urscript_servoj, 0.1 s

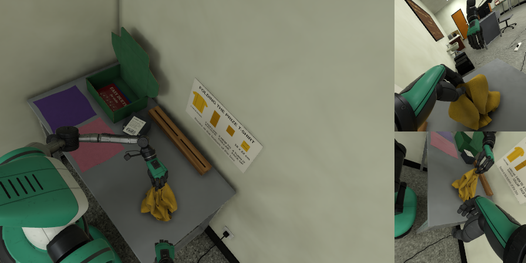R joints 25 115 -55 137 122 -21 -54, 289 -290 133, 0 0 -100, 58 81 0, 43, tips 15 18 124, 21 76 126, 4 76 126, -13 76 122, -28 79 110. L joints 54 27 -57 82 106 -64 -56, 465 -37 147, -14 -36 -92, 0 93 -36, 0, tips 19 -45 123, 23 -60 127, 4 -53 125, -13 -49 122, -28 -51 110. Torso joints 310. Base. Camera 19 -428 1534, 48 30 -82, 74 -65 19
servoj([0.4432, 2.0008, -0.9653, 2.3825, 2.1243, -0.3747, -0.9409]) # right
rq_move(141) # right
set_thumb([0.015, 0.018, 0.124]) # right
set_index([0.021, 0.076, 0.126]) # right
set_middle([0.004, 0.076, 0.126]) # right
set_ring([-0.013, 0.076, 0.122]) # right
set_little([-0.028, 0.079, 0.110]) # right
servoj([0.9493, 0.4775, -0.9965, 1.4254, 1.8424, -1.1179, -0.9850]) # left
rq_move(255) # left
set_thumb([0.019, -0.045, 0.123]) # left
set_index([0.023, -0.060, 0.127]) # left
set_middle([0.004, -0.053, 0.125]) # left
set_ring([-0.013, -0.049, 0.122]) # left
set_little([-0.028, -0.051, 0.110]) # left
set_torso([0.310])
set_base([0.000, 0.000, 0.0000])

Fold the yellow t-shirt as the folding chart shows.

set_ring([-0.013, 0.077, 0.122]) # right
servoj([0.8808, 0.5178, -0.9716, 1.3835, 1.8863, -1.1320, -1.1094]) # left
set_thumb([0.017, -0.056, 0.119]) # left
set_index([0.021, -0.045, 0.122]) # left
set_middle([0.004, -0.050, 0.124]) # left
set_base([0.000, 0.000, 0.0001])
